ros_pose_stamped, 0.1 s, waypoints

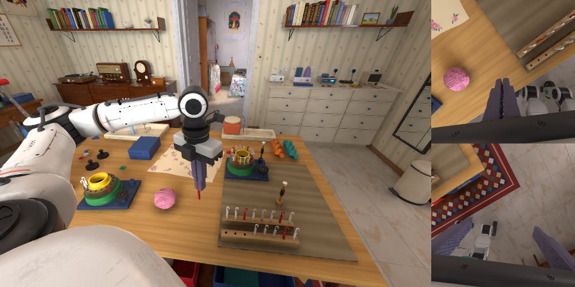R 433 -250 384, 0 0 -100, 0 -100 0, 128. L 363 367 190, 1 0 -100, 20 -98 0, 3. Base. Head 46 32. Camera 133 64 570, 59 61 -52, 72 -70 0
right_pose: {position: {x: 0.4327, y: -0.2505, z: 0.3839}, orientation: {x: -1.000, y: 0.000, z: 0.000, w: 0.001}}
right_gripper: {position: 0.1280}
left_pose: {position: {x: 0.3628, y: 0.3670, z: 0.1901}, orientation: {x: 0.995, y: 0.098, z: 0.004, w: 0.001}}
left_gripper: {position: 0.0028}
base: {forward: 0.0000, left: 0.0000, turn_left: 0.000}
head: {pan: 0.798, tilt: 0.551}

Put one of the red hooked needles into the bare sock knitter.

right_pose: {position: {x: 0.4332, y: -0.2500, z: 0.3834}, orientation: {x: -1.000, y: 0.000, z: 0.000, w: 0.000}}
left_pose: {position: {x: 0.3571, y: 0.3903, z: 0.1971}, orientation: {x: 0.980, y: 0.197, z: 0.002, w: 0.000}}
left_gripper: {position: 0.0000}
head: {pan: 0.796, tilt: 0.553}
